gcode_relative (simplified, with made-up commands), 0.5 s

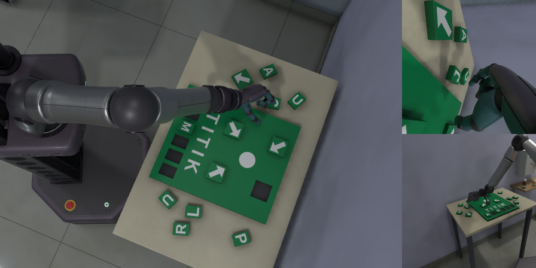R 682 39 62, 60 -43 -68, 58 81 -1, 44, tips 15 6 124, 15 87 125, 6 43 74, -10 40 65, -22 40 58. Base. Camera 479 -350 1395, 0 23 -97, 100 -2 0

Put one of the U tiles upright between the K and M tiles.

G91 G1 X82.0 Y38.1 Z-18.6 A-0.2 B-1.2 C-9.7 S43.6
M100 (little) 0.8 -0.2 1.1
